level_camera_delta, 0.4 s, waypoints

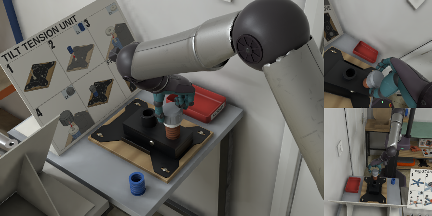R -14 686 813, -1 100 1, 71 1 70, 60, tips 15 9 125, 24 84 125, 7 84 125, -10 40 66, -21 39 59. Camera 819, -4 64 77, 100 6 0

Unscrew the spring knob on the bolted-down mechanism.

R500500497499537499501t500500500i500500500m500500500r500500499l500500500
